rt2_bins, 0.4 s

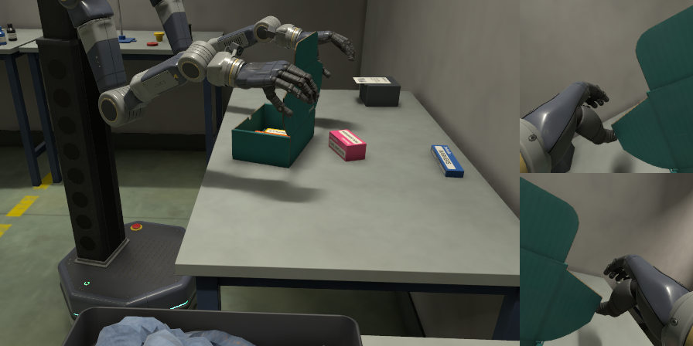R 646 -335 991, 68 7 -73, 73 -24 65, 60, tips 15 10 124, 21 84 126, 4 85 125, -13 85 121, -28 87 109. L 693 34 992, 63 -24 -74, -77 -5 -64, 61, tips 15 -9 124, 21 -85 125, 4 -85 126, -12 -85 122, -27 -83 111. Base. Camera 793 -1307 1299, -21 88 -44, 97 24 1

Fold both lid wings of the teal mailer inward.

0 114 135 127 128 128 128 94 128 128 128 128 128 128 128 128 128 128 128 128 128 128 128 112 125 127 128 128 128 94 128 128 128 128 128 128 128 128 128 128 128 128 128 128 128 128 128 128
